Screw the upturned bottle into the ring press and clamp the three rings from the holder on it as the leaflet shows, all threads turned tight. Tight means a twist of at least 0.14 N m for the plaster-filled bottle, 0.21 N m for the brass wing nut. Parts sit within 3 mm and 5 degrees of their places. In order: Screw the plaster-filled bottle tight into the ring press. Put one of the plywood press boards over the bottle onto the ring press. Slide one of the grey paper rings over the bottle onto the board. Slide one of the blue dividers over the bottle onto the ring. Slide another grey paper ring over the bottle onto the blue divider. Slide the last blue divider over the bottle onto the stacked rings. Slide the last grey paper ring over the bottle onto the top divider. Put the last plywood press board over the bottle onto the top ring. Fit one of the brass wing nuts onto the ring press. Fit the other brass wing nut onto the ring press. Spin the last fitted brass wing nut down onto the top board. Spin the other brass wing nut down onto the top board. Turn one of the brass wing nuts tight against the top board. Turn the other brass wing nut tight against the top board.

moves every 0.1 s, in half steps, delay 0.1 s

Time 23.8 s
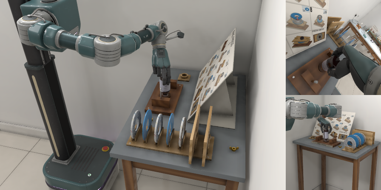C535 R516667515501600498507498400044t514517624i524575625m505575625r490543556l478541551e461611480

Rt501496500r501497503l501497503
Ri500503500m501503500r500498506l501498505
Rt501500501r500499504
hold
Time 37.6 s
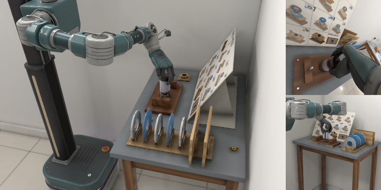C535 R516667516500600499554499416038t509520624i525573625m506575626r490543556l478542551e456605470

hold
Rt518534488
hold
hold
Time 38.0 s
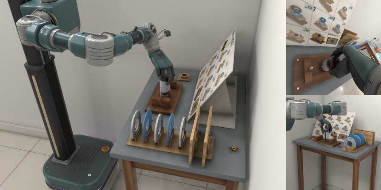C535 R516667516501600499556499417038t510520624i525573625m506575626r490543556l478542551e456605470

R499500502500500500500t518535488
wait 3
Rt518536487i496482495
Rt511520496i498490498m499489497
R500498504499506502500t501502500i500499500m500499500
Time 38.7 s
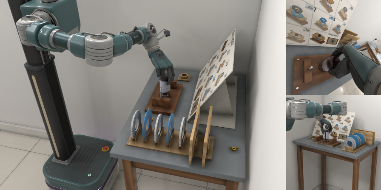C535 R516667516501600500557499418039t511520624i524573625m506574625r490543556l478542551e455605469

Rt500499500i500501500m500501500
Rt501499500i500502500m500502500
Rt502499500i500502500m500502500
Rt501498500i500503500m500502500
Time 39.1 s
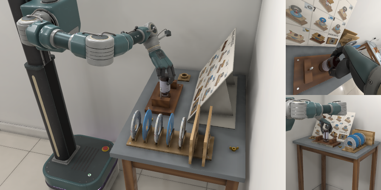C535 R516667516500600499555499417043t510517624i525575625m506577626r490543556l478542551e456605470

Rt503494500i500506500m500505500r500499502l500499501
Rt503496500i499505500r500498506l501498505
Rt504498500i499502500m500502499r500499505l500499504
Rm500499499r500499503l501498506
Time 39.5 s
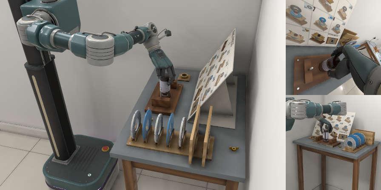C535 R516667516500600499555499416053t513513624i524580625m506581626r490541559l478540554e456605470

Rr500498504
Rt501501500m500499500
R499494502l500500502
R499480502r500500502
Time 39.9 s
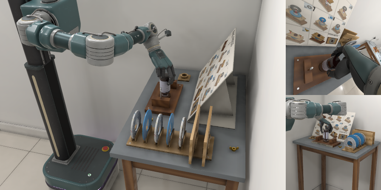C535 R516667516500600499555500416051t515514624i524579625m506580625r490539564l479539558e456605470

R501462494498498499500
R507446479497494501500r500501501
R513442453495488504500r500501501
R522446423493480505500e466458453
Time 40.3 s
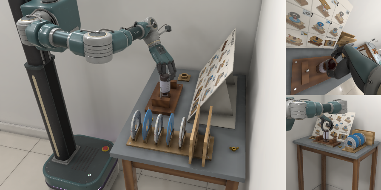C535 R517659513500600498557499418053t515512624i524579625m506580625r490540565l478539559e455602468

R529456400492472507500
R534464387489466508500
R535470381488466510500
R536474379488466510500e454484454
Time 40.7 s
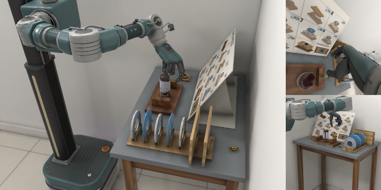C535 R523650492495600492572498431051t515514624i524579625m506580625r490540566l478539559e447595458

R536474379489464508500e459486461
R535474381489464508500e465488468
R533480384489466508500
R535488390490470506500
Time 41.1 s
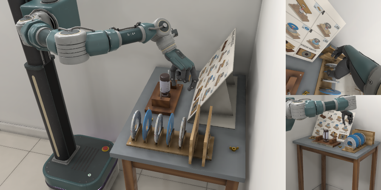C535 R530645467491598484587499450051t515514624i524579625m506580625r490540566l478539559e439592450

R534496400491476504500
R530506416494480503500
R524508436495486502500
R516508456496490503500
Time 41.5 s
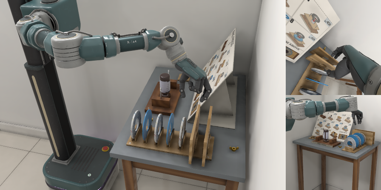C535 R536645447491597478594501465051t515514624i524579625m506580625r490540566l478539559e436594448

R508502477497494501500
R502500492
hold
hold
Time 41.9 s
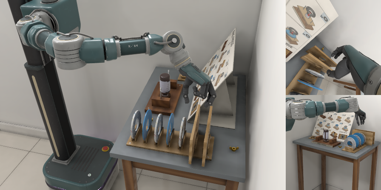C535 R538646442491597476595501468051t515514624i524579625m506580625r490540566l478539559e437595448

R498500504
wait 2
R499498506
hold
R499498506
hold
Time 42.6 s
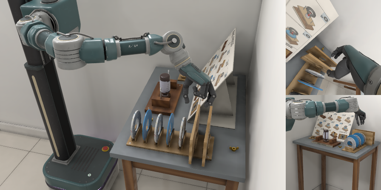C535 R538646443491597476595501468051t515514624i524579625m506580625r490540566l478539559e437595448

hold
hold
R497504501t500505500i500495500m500495500
R498512499
R497524496i500495500e502508501
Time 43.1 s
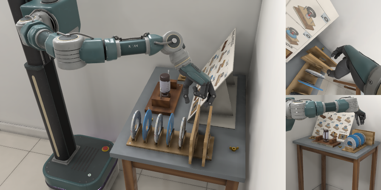C535 R538647443491597476595501468046t515516624i524577626m506577625r490540566l478539559e437595448

R497532494t500504500i500495500m500495500e500508500
R497534494i500495500e498512499
R497534492498498499500t500503500i500495500m500495500
R499534493t500503500i500494500m500495500
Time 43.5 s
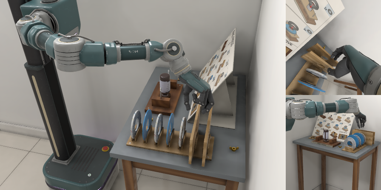C535 R538653441491597476595501468036t515520624i524571626m506572625r490540566l478539559e437597448

R497536494t500504500i500494500
R497534494i500494500m500495500
R497532494t500504500i500494500m500495500
R498526495501498498500t500504500i500494500
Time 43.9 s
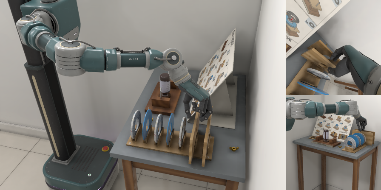C535 R537661439491597475595500469026t515524624i524564626m506566625r490540566l478539559e436601448

R499518497t500504500i500494500m500495500
R498510499t500504500i500494500m500495500
Rt499504500i500494500
Rt499504500i500494500m500495500
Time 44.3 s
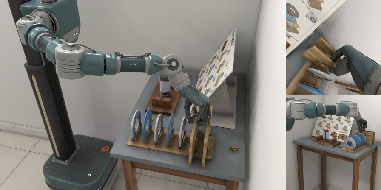C535 R537664438492597476595500469015t516528624i524557626m506560625r490540566l478539559e436603448

Rt500504500i500494499m500495500
Rt500504500m500495500
Rt501500500i500498499m500495500
Rm500495500
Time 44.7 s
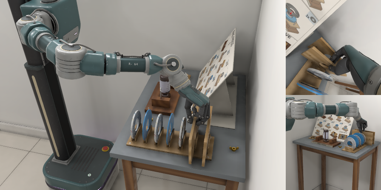C535 R538664438492597476595500469007t515531625i525553626m506555625r490540566l478539559e436603448

Rt501509497i498495498m500497498r500500499
Rt501519494i497491497m500495496r500500497l501500497
Rt502526491i496487495m499492494
Rr500500497
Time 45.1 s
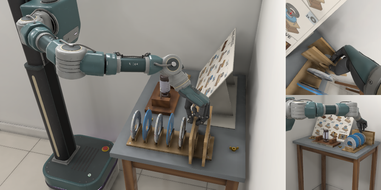C535 R538664438492597476595500470004t515533624i524552626m506553624r490540564l479539558e436603448

Ri496486494m499490495r500500497l501501498
Rl501501498
Rr500500497l501501498
Rr500500497l500500498
R496496503
Rr500501497l500500498
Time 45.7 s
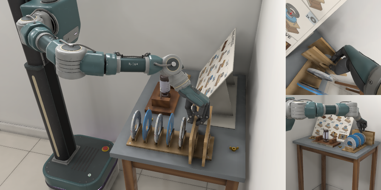C535 R538664438492597476595500470003t515534624i523552626m505553625r490540560l479540554e436603448

hold
hold
Rm500491495l501498502
hold
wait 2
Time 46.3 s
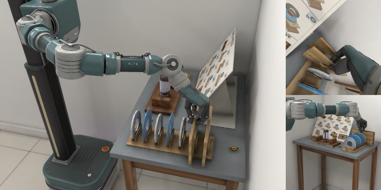C535 R537664438492597476595500470003t515534624i523552626m506553625r491541557l479538554e436603447

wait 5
R499484502
R498468504
R497438505497498501500
R494416508494496503500
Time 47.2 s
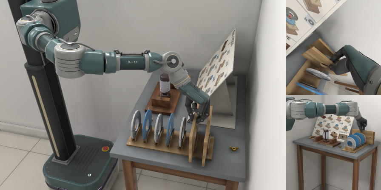C535 R537659438492597475595500470003t515534624i523552626m506553625r491541557l479538554e435601447

R492392512488492505500e501450503
R490386520485488508500e499442506
R487396534474480511500e502444510
R482420552465472516500e502450513
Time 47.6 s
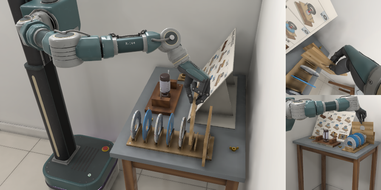C535 R536640440491594467597501476003t515534624i523552626m506553625r491541557l479538554e435593447

R476452573453462521500
R467476589445454523500
R461496601437448526500
R455506603433446528500
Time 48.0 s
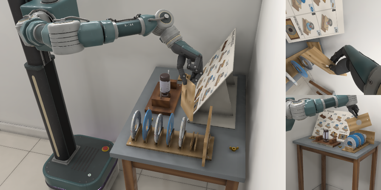C535 R531631453492576436599511501003t514534624i523552626m506553625r491541557l479538554e436584450

R450512600433446528500e521470529
R447516594433446528500e524470533
R443518588435446529500e522472532
R442522585435444529500e524476535
